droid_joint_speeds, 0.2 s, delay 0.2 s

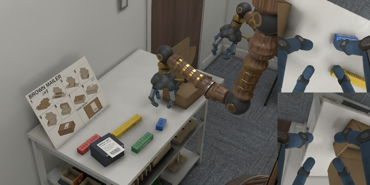R joints 2 7 8 103 17 -100 -84, 631 -249 164, 21 27 -94, 18 93 31, 66, tips 0 -43 179, 43 0 179, 0 43 179, -42 0 179. L joints -21 6 26 101 -2 -106 -15, 575 264 116, 0 -1 -100, -99 17 0, 69, tips 0 44 179, 43 0 179, 0 -44 179, -43 0 179. Torso joints 549. Base. Camera -609 1475 1445, 60 -53 -60, -67 -75 -1

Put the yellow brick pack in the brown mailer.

[0.00, 0.00, 0.00, 0.01, 0.00, 0.00, 0.00, 0.66, 0.000, 0.000, 0.000, 0.000, 0.000, 0.000, 0.000, 0.000, 0.000, 0.000, 0.000, 0.000, 0.26, 0.30, 0.29, -0.33, -0.19, 0.10, -1.14, 0.65, 0.000, 0.000, 0.000, 0.000, 0.000, 0.000, 0.000, 0.000, 0.000, 0.000, 0.000, 0.000, 0.000, 0.000, 0.000, 0.00]
